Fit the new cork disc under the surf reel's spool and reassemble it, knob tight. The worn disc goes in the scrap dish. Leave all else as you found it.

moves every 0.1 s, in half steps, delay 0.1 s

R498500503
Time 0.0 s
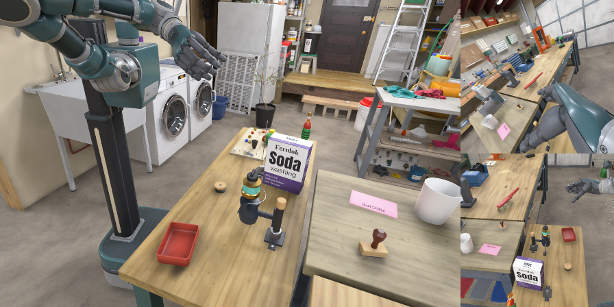C529 R494528410586550487486500401096t515488623i521606624m504606625r487607622l472604602e396496389

hold
Ri501500500r500489501l500498501
R500498503i502500500m501500500r500458494l502476507
Rm502500500r502436467l506446496
Rm502500500r503447447l507438468
Ri501500500r502475452l504460454
Rl502486464
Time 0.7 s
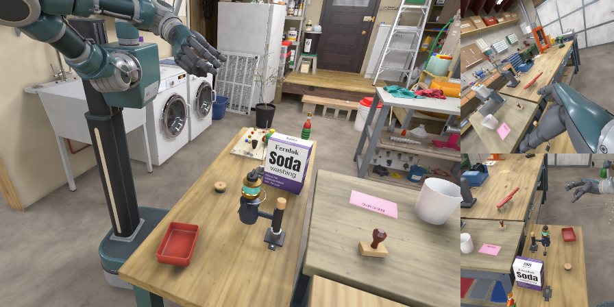C529 R494528410586550487486500401096t515488623i523606624m506606625r490540582l478542588e396496389

Rr500500493
Ri500498501r500500497l501501493
R504502498499498504500t500506501i500491501m500494500
R514504491502496511500t500511501i500486501m500488500
R528510483503492520500t500511501i500488500m500488500
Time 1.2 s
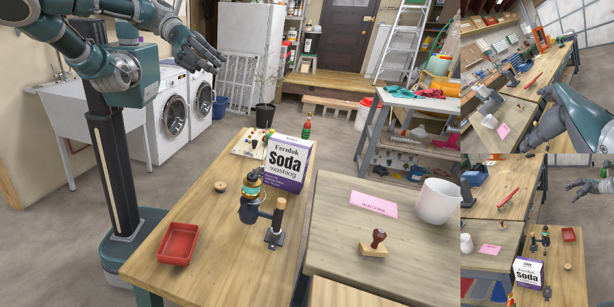C529 R495529409584552488487499401095t515491624i523599626m506603625r490540566l479539560e397497388

R537518478503490530500t500512500i500490499m500488500
R542526471502488534500t500513500i500490500m500488500
R540534470502488534500t500511500i500495500m500489500
R538546469500488533500t500506500i500495500m500495500
R538554469499488532500i500499500
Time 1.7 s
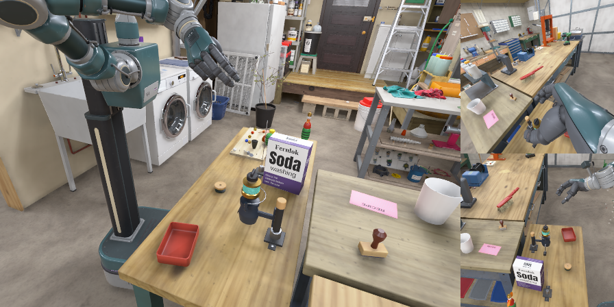C529 R505537402567574498497500400060t515509624i523584625m506584625r490540566l479539559e404497387

R537566470499488532500t500512499i500493500m500495499r500500499l500500499
R534578468499488532500t500501500i500499500m500498500r500500501l500499500
R531588468497488530500t500510500i500495500m500494500r500500499l500500499
R526592472497490528500t500495500i500503500m500501500r500500501l500500501
R521590476498492523500t500496500e550520493
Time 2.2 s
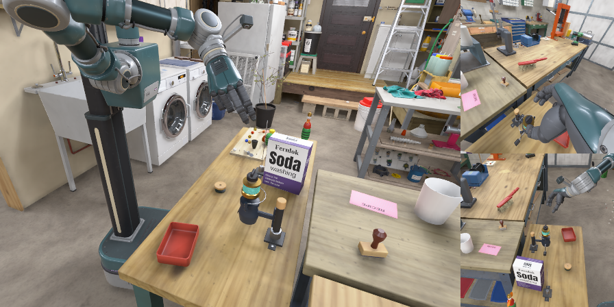C529 R513559393541591503508500400048t515517624i523579625m506580625r490540565l478539559e418498387

R518584476499492522500e549524492
R513566482498494516500i500501500
R507542490497496510500
R502522497498498506500
R500506500
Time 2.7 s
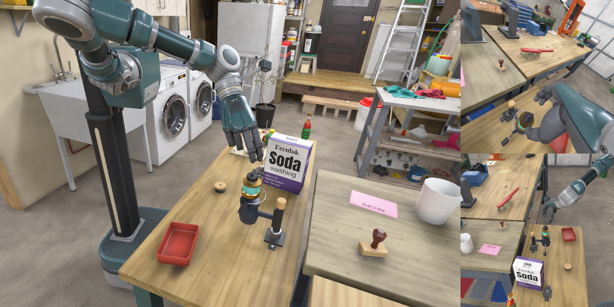C529 R517577387526597504514500401055t515511624i523582625m506582625r490540566l478539560e427501386

hold
hold
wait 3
R496496505
hold
hold
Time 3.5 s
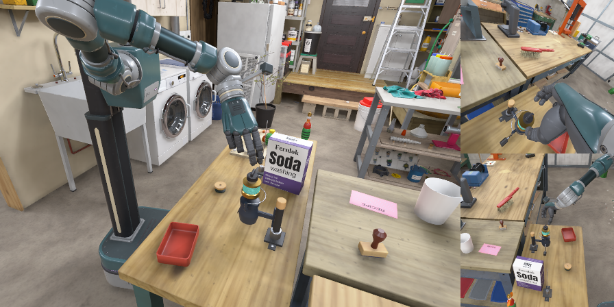C529 R517577388526597503514500401056t515511624i523582625m506582625r490540566l478539560e427501386

hold
R502508501498500509500t500504500i500497500m500497500
R506520499497500518500t500506500i500495500m500495500
R508532499496500525500
R508538499496498529500t500504500i500495500m500496500
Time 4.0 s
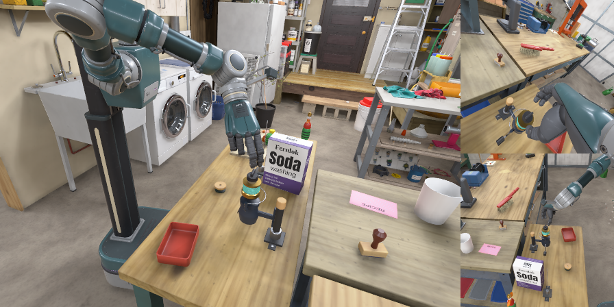C529 R517581387514599502514500401047t515516624i523578625m506578625r490540566l478539560e434500389

R506542499496498525500t500504500i500495500m500496500e551520508
R503544500497500518500i500498500m500498500e539536494
R498538499t501518496i499491498m500492498r500501498l501500498e524532491
R499526502500500503500t500501500i500499500m501500500r500501500l501500500
R498512503t501514497i500492498m500493498r500500498l501500498
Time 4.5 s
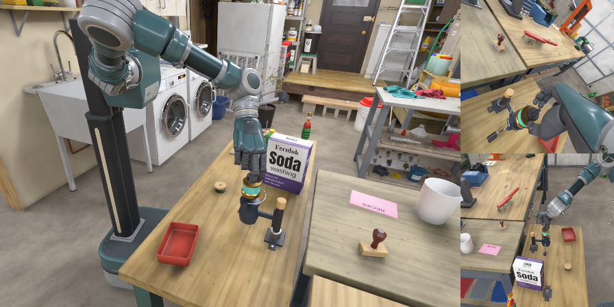C529 R518591386500600500514500401028t516528623i523570624m506571624r490541565l479539559e443505390

Rt499492502i501503501m500502501r500500501l500500501
R499500502
Rt499491502i500505502r500500501
Rt500496501i500502501m500502501
Rt500499500i500501500
Rt501508499i500493499m500496500
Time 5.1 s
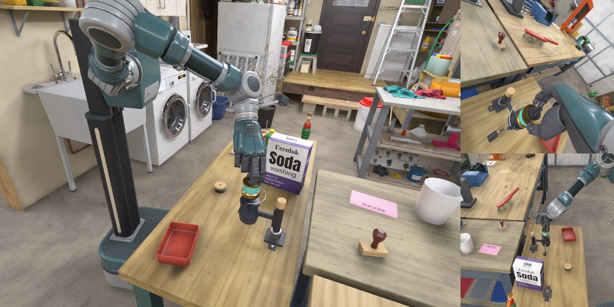C529 R518592386500600500515500401039t515519625i524574626m506573625r490540566l478539560e443506390

R499500502m500495500
Rt500506500m500495500
Rt500504500i500496500m500495500
Rt500498500i500496500m500495500
Ri500501500m500498500
Rt501516496i499494498m500493497r500500499l500500499
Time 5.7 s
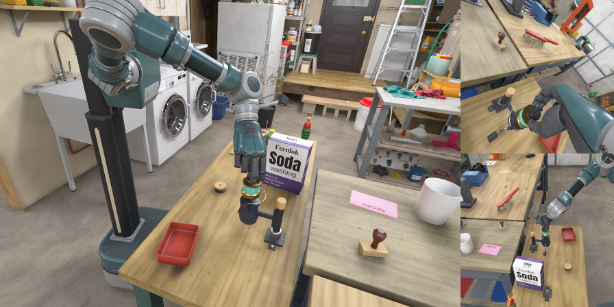C529 R518592386500600500515500401026t515525624i524566625m506567626r490540566l478539560e444506390

Rt503533488i498486495m500486493r500500497l501500497
R498498503t505543480i497479492m499480490
Rt505540480r500500497
R499498502500492500500t505540480i497479492m499479490r500500497l501500498
R497498500498476499500l501500498
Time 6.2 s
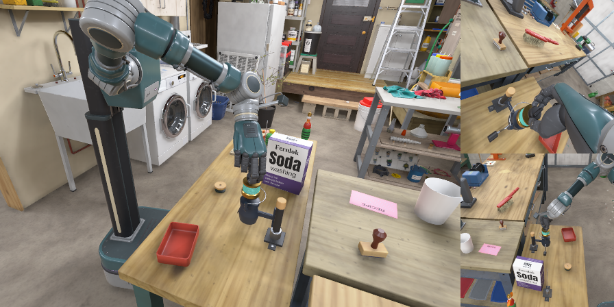C529 R518592386499600500517500401021t515530624i524565625m506566625r490540562l479539557e443506390

R497496500498456499500r500500497l500500498
R498496499500438500500r500500497l500500498
R500496500500428500500
R500496500498424499500r500501497l500501498
R500496500500432497500
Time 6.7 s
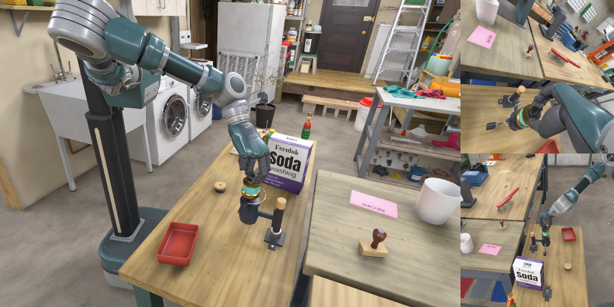C529 R518593386499600500567501426021t515529624i525565625m507566625r490540559l479540553e429510381

R498496499500446497500
R500496500498466499500r500501499l500501498
R500496500498486499500
hold
Rr499501499
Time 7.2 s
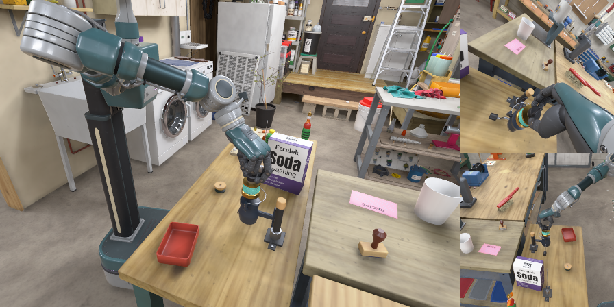C529 R518593386500600500585500447021t516529624i525565625m507565625r490542556l478541551e422515378

hold
Rt502522492i498489497m499489496r500501500
R500496500498500499500t499500500i500499500m500499500r501499501
R500496500500498500500t500499500i500501500m500501500
Rt500499500i500502500m500502500
R499494502t500499500i500502500m500502500
R500490503498502499500i500503500m500503500
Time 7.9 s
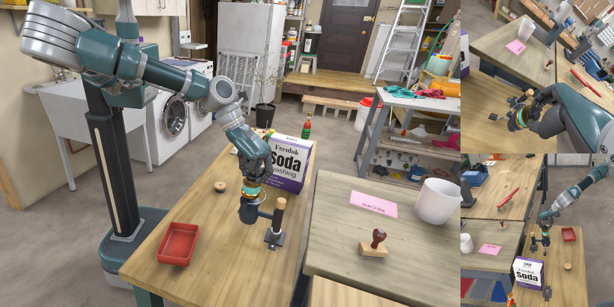C529 R518592386500600500586501448027t516525624i525567625m507567625r491541557l478541551e422515378

R501486498t499492499i500508500m500508500r500499502l500499501
R498482489t499492499i499507500m500506500r499501504l500498505
R498484479m499504500r499499506l500499504
R506492475t499499500r499499504
R514498478500502500500r500500502l501500502
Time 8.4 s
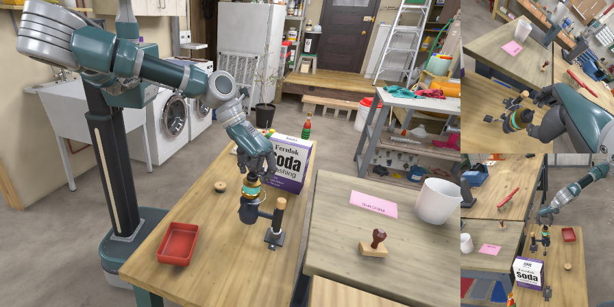C529 R519589382500600500585500448042t515517624i524574625m506574625r490540562l478540555e421514378

R516500482500504500500t500502501r500500502
R518498486500504500500l500500502e517504500
R519498492500504500500r500500502l500500502
R518498499500504500500r500500502
R518498506498506499500l500500502
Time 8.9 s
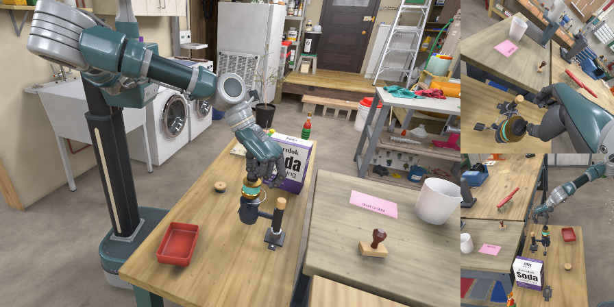C529 R524589378499600500583501445041t514518625i524574625m506574625r490540565l478540558e426513379

R516498512
R512498517500504500500t503501500
R506498519501506498500l501500501
R500498520501506498500
R496498519500504500500t503499500
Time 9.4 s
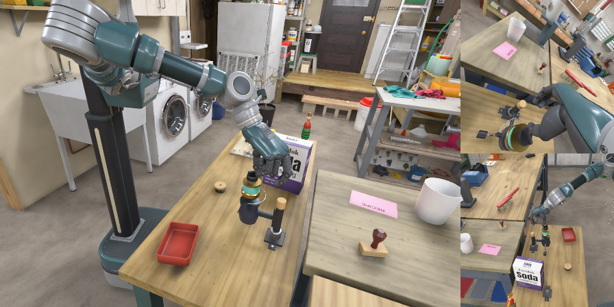C529 R527589381500600500580500441038t514521624i524574625m506574625r490540566l479540559e430511381

R492500517500504500500
R489500514500506500500t502497500
R486500512500506500500
R484500508500504500500t500496500
R482500504500504500500t500496500
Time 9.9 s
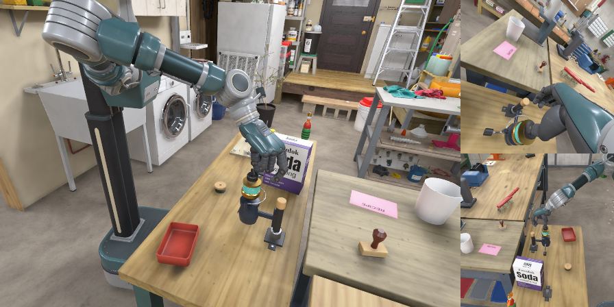C529 R525589384500600500578500437038t517521624i524574625m506574625r490540566l479540560e430510382

R482498501500506500500t499496500
R482498497t498496500
R486498492499504502500t497496501
R488500489499506502500
R491498488t496498500
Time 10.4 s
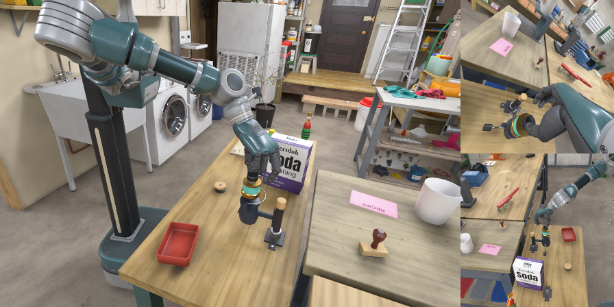C529 R521589383499600500575501434043t518516625i524574625m506574625r490540566l479540560e427510381

R495498486498504499500t496500500
R499498484498506499500t495502500
R505498486t496503500
R508498489500504500500t497505500
R512500494500504500500t499506499
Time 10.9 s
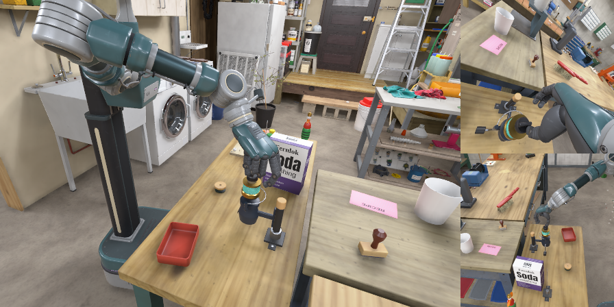C529 R522589378500600500572500430045t511514625i524574625m506574625r490540566l479540560e427510381

R513500500500504500500t502507499
R514498505500504500500
R514498508501506498500t506505500
R510498513t507503500
R506498515498504499500t506500501
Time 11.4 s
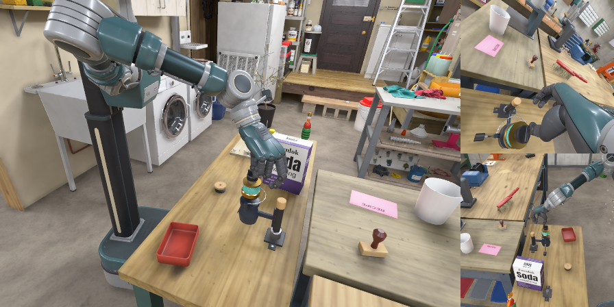C529 R526589379500600500569501428037t513523624i524574625m506574625r490540566l479540560e432509383

R502498517498506499500t505499501
R500498517500506500500t504498501
R495498516500504500500t503497500
R489500514500504500500t501496500
R486500512500506500500t500495500
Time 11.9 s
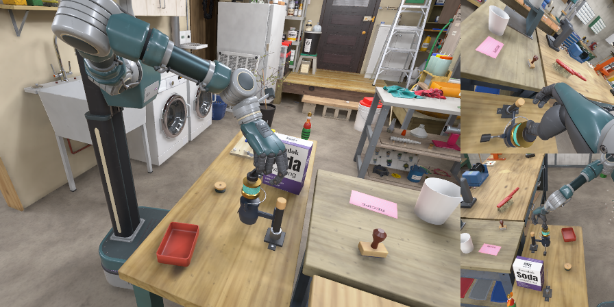C529 R526589382500600500566500425036t518523624i524574625m506574625r490540566l479540560e434507384

R483500510500506500500t499495501
R482500507500504500500t498495501
R482498501500504500500t498495501
R484500495500504500500t497495500
R486500495500504500500t497496500
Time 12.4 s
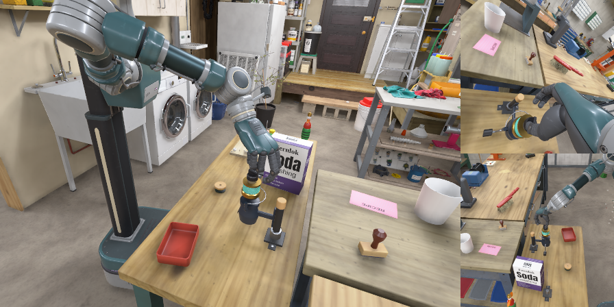C529 R522588383500600500562500422040t518519625i524574625m506574625r490540566l479540560e431507384

Rt496497500
hold
Rt496499500
Rt496500500
hold
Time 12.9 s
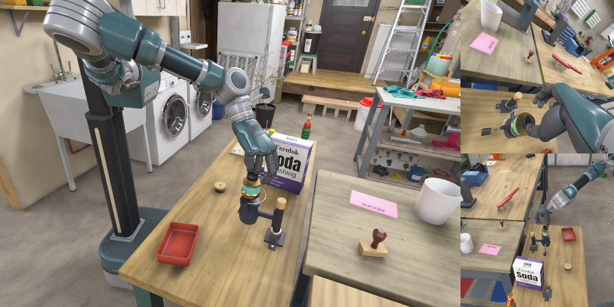C529 R521589382500600500561500421043t516516625i524574625m506574625r490540566l479540560e431507383

Rt497501499
Rt497502499
hold
Rt498503500
hold
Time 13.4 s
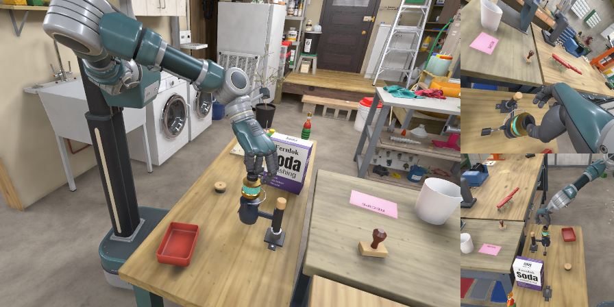C529 R521589382500600500561500421042t514517624i524574625m506574625r490540566l479540560e431507383

Rt499503500
R495498496t499503500e496510495
R492498491500502500500t499504500e493512492
R492498487500504500500
R495498486498506499500
